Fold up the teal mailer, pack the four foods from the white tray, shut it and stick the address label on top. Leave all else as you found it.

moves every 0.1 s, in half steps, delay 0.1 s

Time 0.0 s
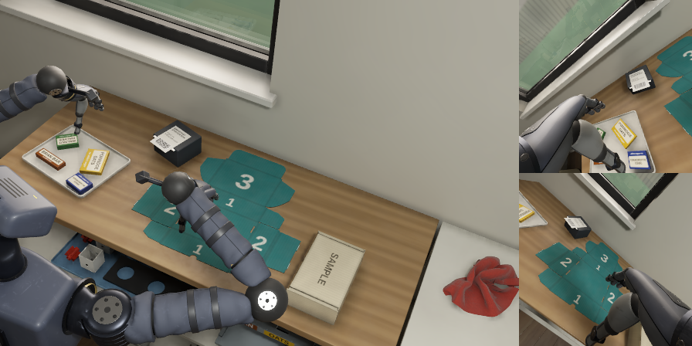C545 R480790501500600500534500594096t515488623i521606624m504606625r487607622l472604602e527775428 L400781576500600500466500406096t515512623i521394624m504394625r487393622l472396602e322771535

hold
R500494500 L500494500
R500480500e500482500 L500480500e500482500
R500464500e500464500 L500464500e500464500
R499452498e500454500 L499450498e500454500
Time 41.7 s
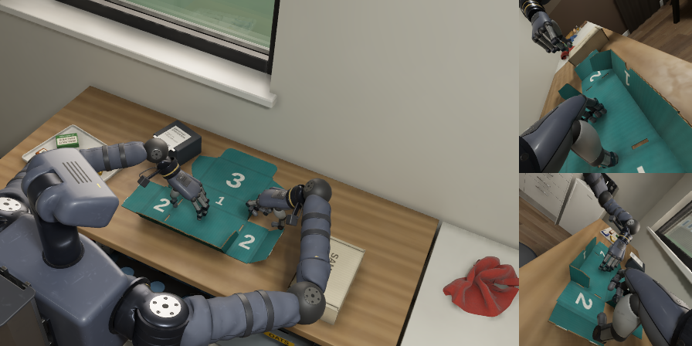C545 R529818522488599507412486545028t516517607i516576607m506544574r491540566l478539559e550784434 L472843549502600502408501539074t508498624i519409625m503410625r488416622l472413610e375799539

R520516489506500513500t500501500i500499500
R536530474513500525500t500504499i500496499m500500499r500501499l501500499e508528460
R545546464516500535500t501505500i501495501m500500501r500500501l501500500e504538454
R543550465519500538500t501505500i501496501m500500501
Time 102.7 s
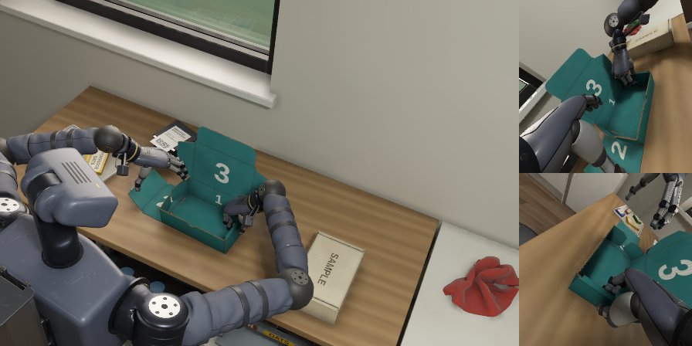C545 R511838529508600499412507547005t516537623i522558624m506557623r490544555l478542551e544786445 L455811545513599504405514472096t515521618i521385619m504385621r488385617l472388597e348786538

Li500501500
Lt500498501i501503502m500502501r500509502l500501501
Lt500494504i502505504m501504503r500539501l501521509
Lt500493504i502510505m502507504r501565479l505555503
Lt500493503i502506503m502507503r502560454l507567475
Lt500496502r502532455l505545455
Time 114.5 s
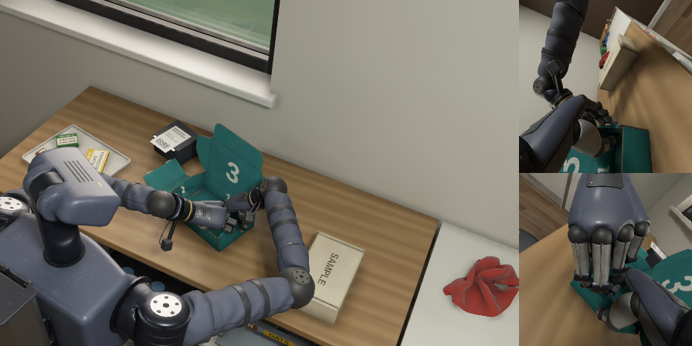C545 R510835529505600497412505547014t515531623i523560623m507560623r490544555l478542551e544786445 L500825519531583546405524520025t515473625i523434626m506433625r490460566l478461559e391804536

Rt501504499
Ri500498499
Rt501500500i501503501m500503502r500498505l500498504
R499506498503500501500t500502500i500502501r500497511l501497508 L499498498e501492504
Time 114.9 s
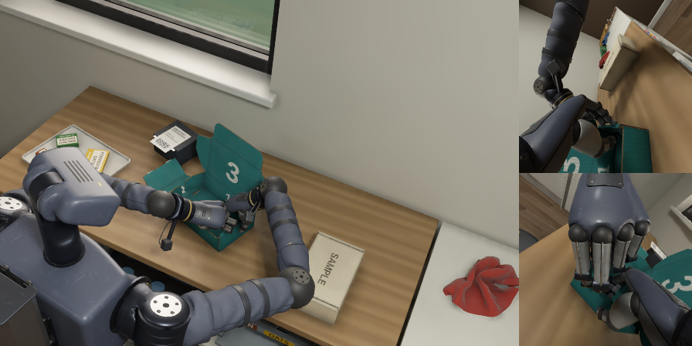C545 R510835529504600497412505547013t515532623i524560624m507560623r490544555l478542551e544786445 L500824519531583546405524520025t515473625i523434626m506433625r490460566l478461559e391804536

R498512494503500503500t500506499i499499500m499500500r500498507l501498506 L499494496
R500516494501500504500t501509498i499495499m499496499r500500501l501501500 L498490494
R500514494501500504500r500500497l501501497 L496490495
R501512496r500500497
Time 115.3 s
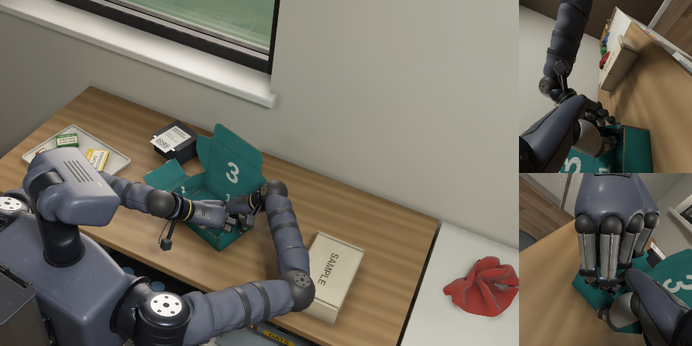C545 R510837529502600499412503548011t515534623i523560624m506560624r490541562l479540556e545788443 L500823519531583547405524520025t515473625i523434626m506433625r490460566l478461559e391803537

R501512497501500502500t501507498i499497499r500500497l500500498 L498498501
R503512497501500502500m500499500l500500498
R503512497501500502500r500501497l500501498
R503512497t500506499l500501498
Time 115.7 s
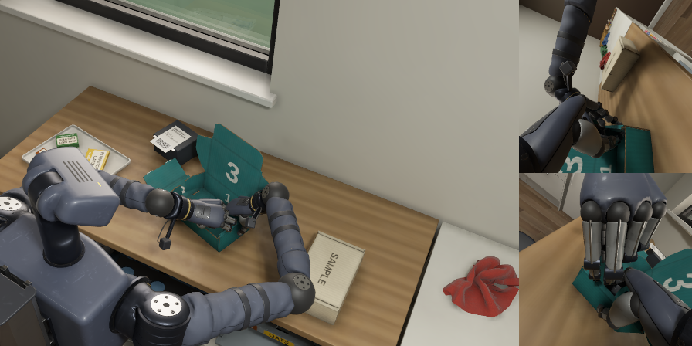C545 R510838528501600500412501548008t515535623i523559624m506558624r490542559l479540553e545788442 L499822519531583546405524520025t515473625i523434626m506433625r490460566l478461559e391802537

R503512497i500497500r500501498l500501498 L500502500
hold
Rt500506498i500496499m500499499l500501499
Rt500507499i500496499m500498500 L501502502
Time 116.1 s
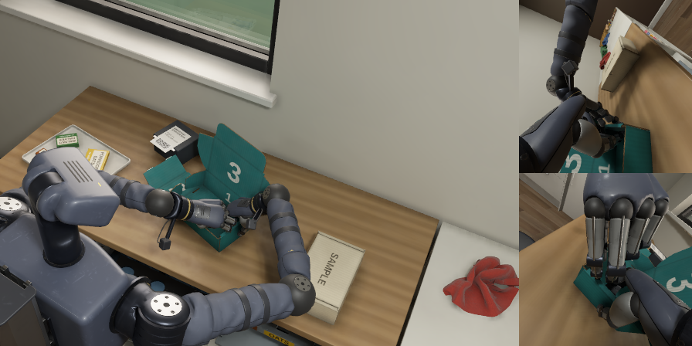C545 R511838528501600500412501548007t515535623i523559625m506558623r490543556l478541551e545789442 L499822518531583547405524520025t515473625i523434626m506433625r490460566l478461559e391803537

R502508499t499507498
hold
R502508499501500502500t499508498i500495499m500499500 L500504500
hold
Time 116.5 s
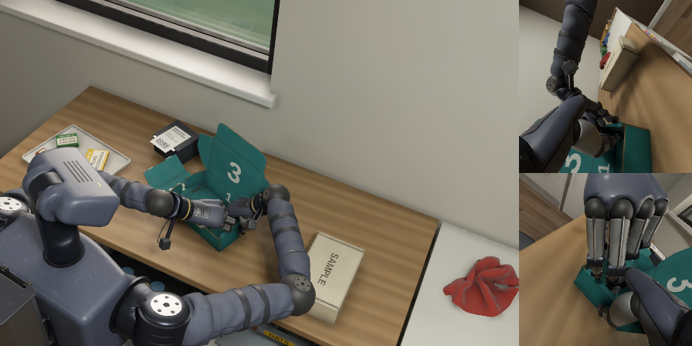C545 R511838528500600500412500548006t515536623i523558625m506556624r490543556l478542551e545789442 L499823519531583547405524520025t515473625i523434626m506433625r490460566l478461559e391803537

hold
hold
hold
R501508497497500499500t499510497i499494498m500498499
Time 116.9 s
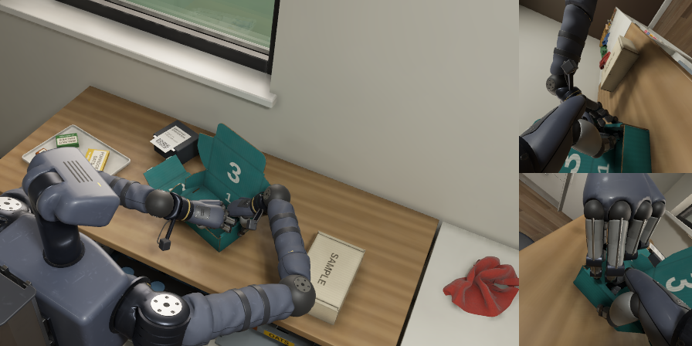C545 R511838528500600501412500548006t515536624i524558625m506556624r490543556l478542551e545789442 L499823519531583546405524520025t515473625i523434626m506433625r490460566l478461559e391803537

Rt500514495i498492497m500497498e503490501
R500506500497498499500t500514495i498491497m500496498
R502506499499498496500t500515495i498490497
R501506497499494496500
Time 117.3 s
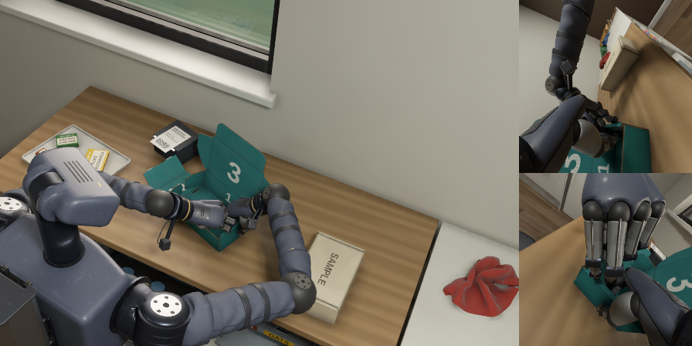C545 R511838528502600500412502547005t515537623i523558625m506555623r490543556l478542551e545787442 L499823519531583546405524519025t515473625i523434626m506433625r490460566l478461559e391803537

R501506497499488498500 L500498500
R499506498497482499500i499490496
R499506498497478499500
R499506498499478498500 L501500502
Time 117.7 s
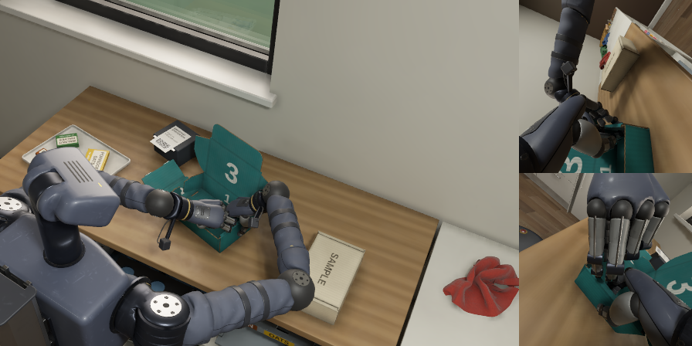C545 R511838528503600499407503537005t516536624i524558625m506555623r490543556l478542551e544787445 L499823519531583546405524520025t515473625i523434626m506433625r490460566l478461559e391803537

R499506498499480498500
R499506498499484498500 L500498500
R499506498499488498500
hold
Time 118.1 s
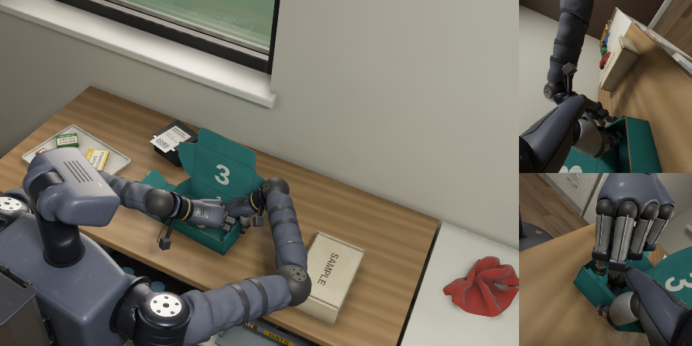C545 R510838528504600499404504526005t516537624i524558625m506555623r490543556l478542551e542787447 L499822519531583546405524520025t515473625i523434626m506433625r490460566l478461559e391803537

hold
hold
Rt498513495i498492497m500498500 L498506501500502500500
Rt498512496m500499500 L497512499500504500500
R502508499t498511496 L497516499500504500500
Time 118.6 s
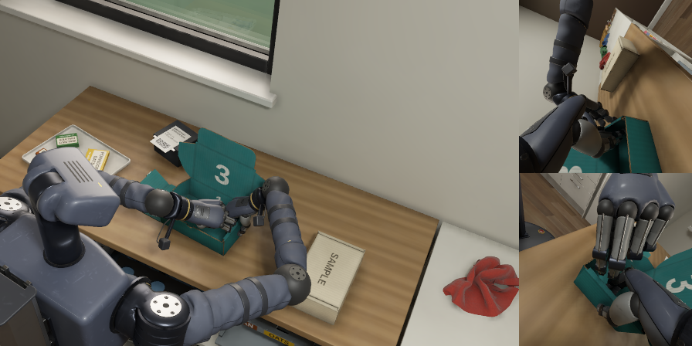C545 R510838528504600499403504526005t515537624i523558625m506555624r490543556l478542551e542787448 L499823518531583546405524521025t515473625i523434626m506433625r490460566l478461559e390803537

Ri499491497 L497514499
Rt498510497m500499500 L500512500
R502510499i499492497 L501510502
L499512503
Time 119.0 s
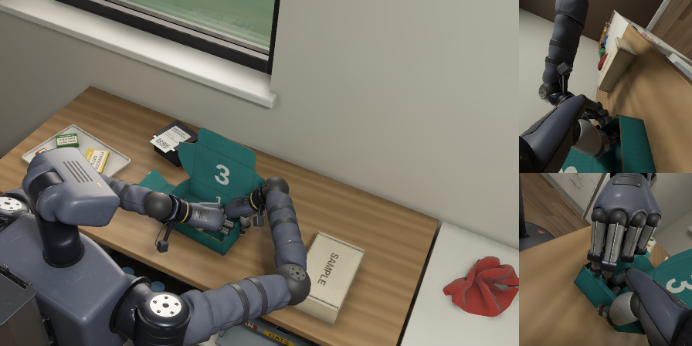C545 R510838528504600500403504526005t515536624i523558625m506555624r490543556l478542551e542787448 L498826518532583546405524522025t515473625i523433626m506433625r490460566l478461559e389804536

L495514504
R502512499498498501500 L494518506
L494522506i501502499
Rt498510497 Li501503499
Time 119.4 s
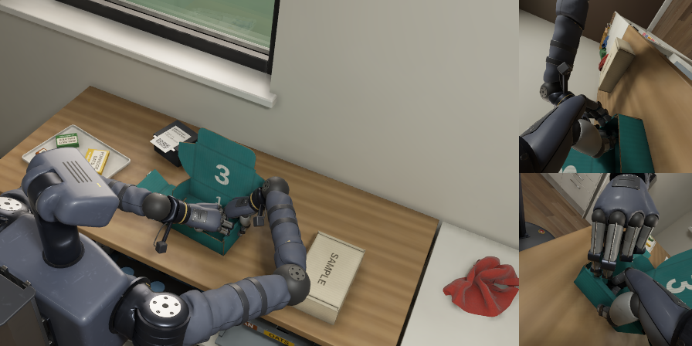C545 R510839527504600500403504525005t515536624i523558625m506555624r490543556l478542551e542787448 L497826518534582546406526522027t515473625i523430626m506433625r490460566l478461559e387805536

Li501505499
Li501506499
Li501507499
Li501508499
L496524508
L494530508i501509499
R502514499 L490538509i501510499
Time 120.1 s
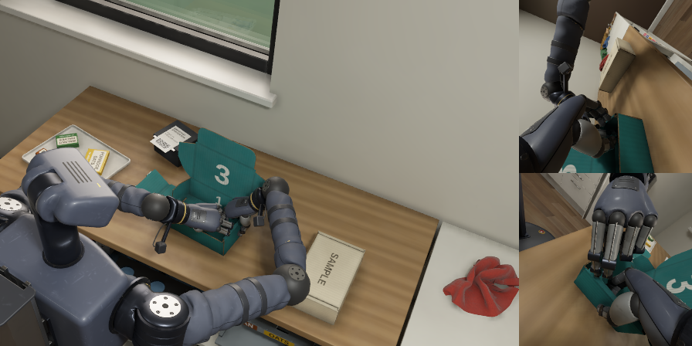C545 R510839527504600500403504525005t515536624i523558625m506555624r490543556l478542551e542787448 L497826518535582546406527522027t515473625i523429626m506433625r490460566l478461559e386806536

L489544512i501511498
R503516501 L489548512i501513498
R503518501 L490552514i501515497
L492552513i501517497
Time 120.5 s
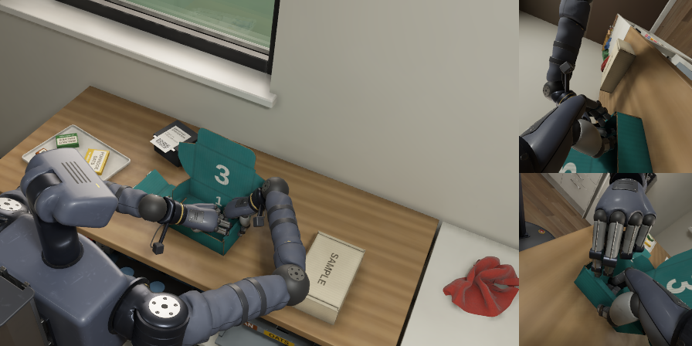C545 R510839527504600500403504525005t515536624i523558625m506555624r490543556l478542551e542787448 L496827519537581546407530523029t515473625i523426626m506433625r490460566l478461559e384807535

R503518501 L494552513i501520497
Li501522496
R504520501 Li500523495
Li500525494
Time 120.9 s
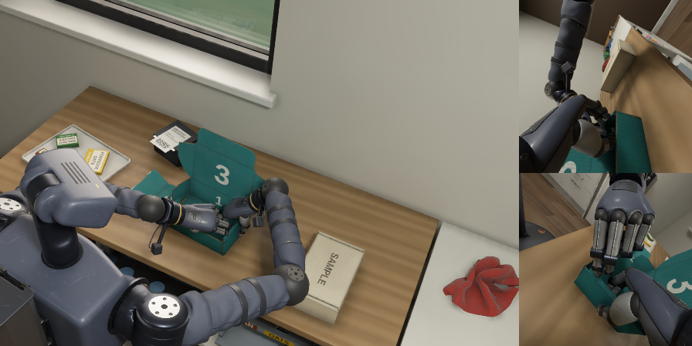C545 R510839527504600500403504525005t515536624i523558625m506555624r490543555l478542551e542787448 L496827519538580546408531523029t515473625i523425627m506433625r490460566l478461559e383807535

L496552512499498517500i500526494
Li500527493
Ri499493498m500501500 Li499529492
Rt499514495i499492497m500499499 Li498530492
R503516501498502501500t500522491i498487495m500495497 L495552510i498531491
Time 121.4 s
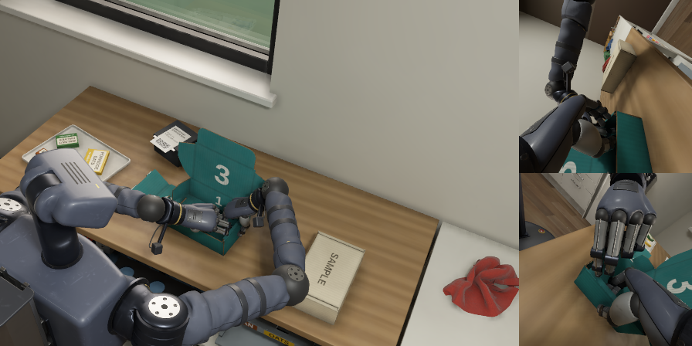C545 R510839527504600500403504525006t515536624i523558625m506555624r490543555l478542551e542787448 L496827519538580545408531523029t515473625i524426626m506433625r490460566l478461559e383807535

R503512501t500519493i498489496 L497550509i498532490
R503506501499504503500t500506498i500497499m500499500 Li497532490
R503500501499504503500t500499500i500501500m500502501 Li495531489
R503496501499506503500t500498500i500502500m500503500 Li495530489
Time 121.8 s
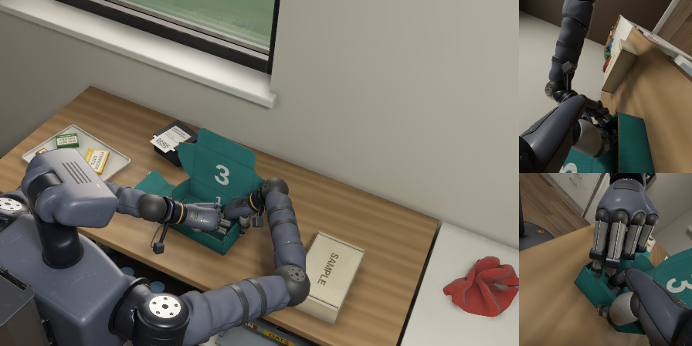C545 R510839527504600500404504528006t515535624i523558625m506555624r490543556l478542551e542787447 L497826519538580545408531523027t515473625i525430626m506433625r490460566l478461559e384807535

R503490501498506501500t500500499i500501500m500501500
R504486505t500499500i500501500m500501500 Li497530489
R503482508500504500500t500496500i500503500m500504500
R504472507500510500500t500494501i500506500m500508501r500498503l500498503
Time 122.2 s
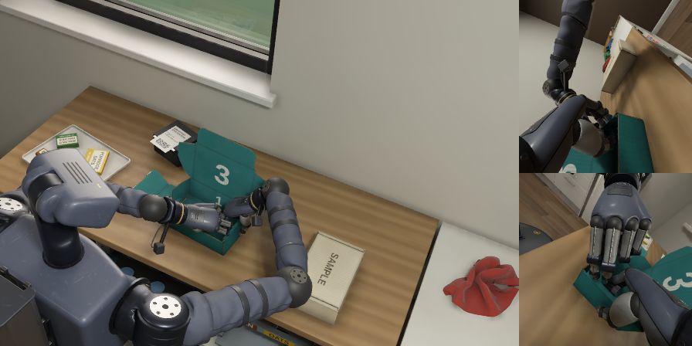C545 R510836527504600499405504531010t514534624i523561625m506558624r490543556l478542551e543786446 L497827518538581545408531523027t515473625i522430626m506433625r490460566l478461559e384807535

R506462506499514498500i500505500m500508501r500497503l500499503
R508452506497516497500t500496501i500505500m500507501r500498506l501497504
R510448505496518495500m500503500l501499504
R511462503497518497500m500501500e511472490
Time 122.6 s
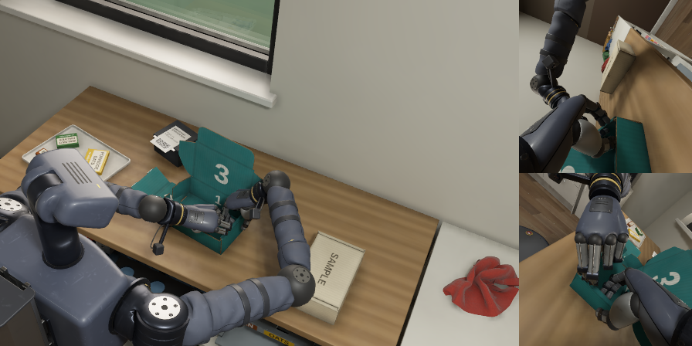C545 R511827527505600498409506540025t514528625i523569625m506568625r490540561l478539555e545781445 L497827518538581545408530523024t515473625i520435625m506433625r490460566l478461559e384807535

R513482500497516499500i500498500m500499500r500500502l500500503e511482484
R515496499500510500500i500497500r500500502e510492484 Li501525491
R513502500500506500500r500500502
R509512501r500500502l501500501
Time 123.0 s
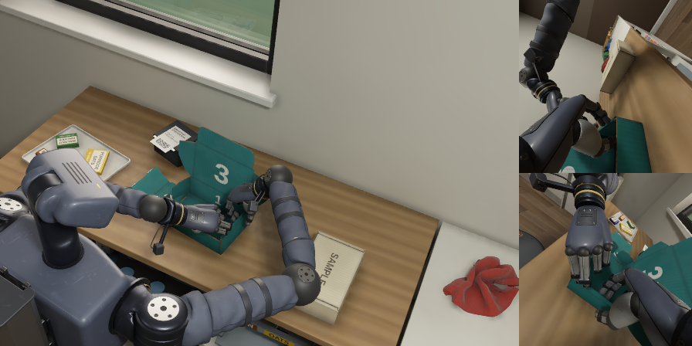C545 R514822526507600497413507549025t514527625i523568625m506567625r490540564l478539558e547779442 L497827519538581546407530523023t515473625i522437624m506433625r490460566l478461559e384807535

R507518502 Li498521492
Li498520493
R501506504 Li499509497
Li499504499
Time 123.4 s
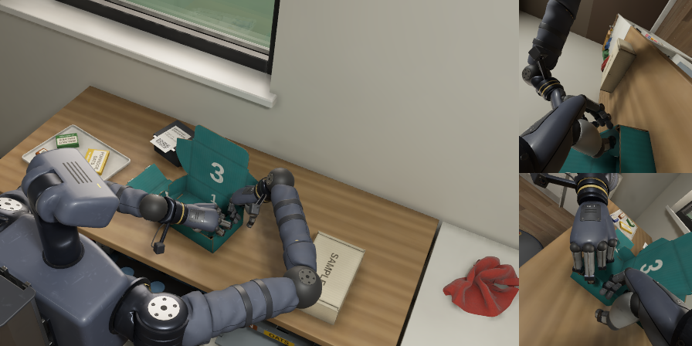C545 R515824526506600497414507550025t514527625i523567625m506567625r490540566l479539559e547780442 L497827519536581546407528523016t515474625i524453618m506433625r490460566l478461560e385806536

Li500498502
hold
Lt501498499i501495504
R502504506 Li503490507
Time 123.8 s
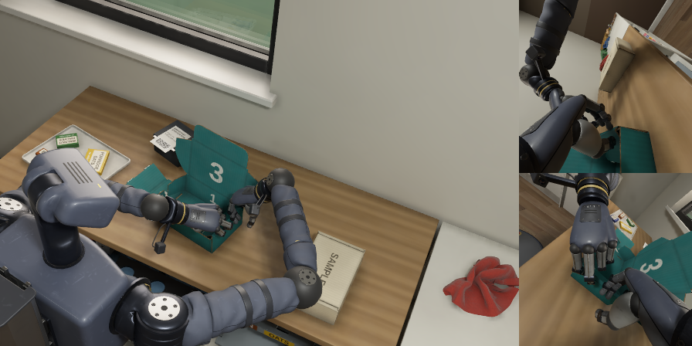C545 R515824526507600497414507550025t514527625i523567625m506567625r490540566l479539559e547780442 L497827519535582546406527523016t514473625i523452617m506433625r490460566l478461560e385806536

R501504510 Li504487508
Li504485508
Lt501501500i504482508
Lt501501501i505479508
